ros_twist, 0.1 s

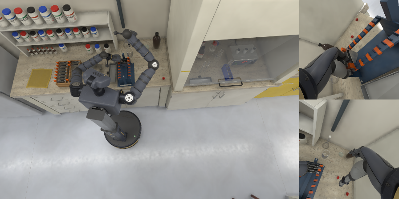R 599 -119 478, 0 0 -100, 100 0 0, 96, tips 15 -12 123, 21 106 124, 4 106 125, -13 107 122, -28 104 102. L 547 36 159, 23 1 -97, -26 97 -5, 9, tips 15 -28 124, 16 -60 126, 6 -44 64, -10 -42 58, -22 -42 52. Base. Camera -382 -475 1690, 35 7 -93, 18 -98 -1

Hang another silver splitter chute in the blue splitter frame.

right_twist: {linear: {x: 0.000, y: 0.000, z: 0.000}, angular: {x: 0.00, y: 0.00, z: 0.00}}
right_gripper: {position: 0.096}
right_thumb: {thumb_x: 0.000, thumb_y: 0.000, thumb_z: 0.000}
right_index: {index_x: 0.000, index_y: 0.000, index_z: 0.000}
right_middle: {middle_x: 0.000, middle_y: 0.000, middle_z: 0.000}
right_ring: {ring_x: 0.000, ring_y: 0.000, ring_z: 0.000}
right_little: {little_x: 0.000, little_y: 0.000, little_z: 0.000}
left_twist: {linear: {x: 0.000, y: 0.000, z: 0.000}, angular: {x: 0.00, y: 0.00, z: 0.00}}
left_gripper: {position: 0.000}
left_thumb: {thumb_x: 0.000, thumb_y: 0.017, thumb_z: 0.003}
left_index: {index_x: -0.002, index_y: -0.020, index_z: 0.003}
left_middle: {middle_x: 0.000, middle_y: 0.000, middle_z: 0.000}
left_ring: {ring_x: 0.000, ring_y: 0.000, ring_z: 0.000}
left_little: {little_x: 0.000, little_y: 0.000, little_z: 0.000}
cmd_vel: {linear: {x: 0.000, y: 0.000}, angular: {z: 0.00}}
